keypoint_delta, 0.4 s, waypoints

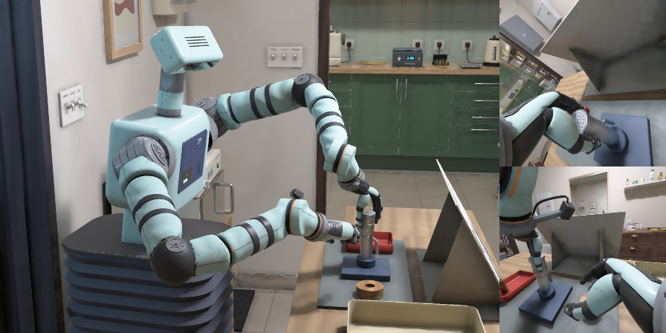R 213 586 1612, 17 64 75, 98 -5 -18, 25, tips 13 13 104, 12 65 105, 5 37 62. L 292 583 1745, 0 100 1, -75 1 -67, 38, tips 13 -14 105, 18 -65 105, 3 -65 106. Camera 729, 0 24 97, 100 1 0

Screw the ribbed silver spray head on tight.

R500500500496501501505500499t500501500i500501500m500500499 L501501499506500507492500494t500497500i500506500m500507500
